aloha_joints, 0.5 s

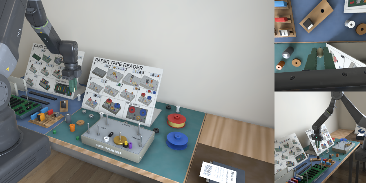R joints -19 53 85 0 42 -76, 573 107 868, 0 0 -100, 100 9 0, 14. Torso joints 510. Base. Camera -280 -650 1389, 82 37 -43, 42 -91 4
[-0.329, 0.917, 1.482, 0.002, 0.738, -1.332, 0.13, 0.510, 0.000, 0.000, 0.000]

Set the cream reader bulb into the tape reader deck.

[-0.073, 0.851, 1.644, -0.006, 0.646, -1.818, 0.08, 0.510, 0.000, 0.000, 0.000]
